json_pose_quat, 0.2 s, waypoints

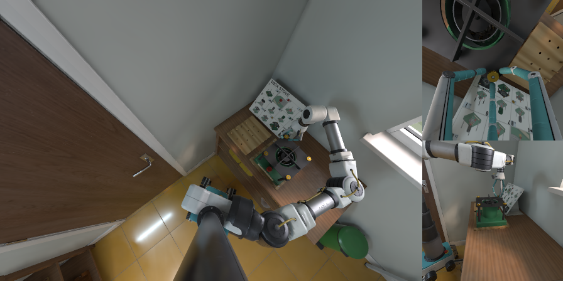R 596 -293 197, 0 0 -100, 50 87 0, 37, tips 0 -25 199, 22 13 199, -22 12 199. Base. Camera 35 12 1137, 34 15 -93, 39 -92 -1
{"arm": {"position": [0.596, -0.293, 0.197], "rotation": [0.001, -0.257, -0.966, 0.000], "gripper": 0.037, "thumb": [0.000, -0.025, 0.199], "index": [0.022, 0.013, 0.199], "middle": [-0.022, 0.012, 0.199]}, "base": [0.000, 0.000, 0.000]}

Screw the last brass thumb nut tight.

{"arm": {"position": [0.595, -0.292, 0.199], "rotation": [0.001, 0.063, -0.998, 0.000], "thumb": [0.000, -0.024, 0.199], "middle": [-0.021, 0.012, 0.199]}}
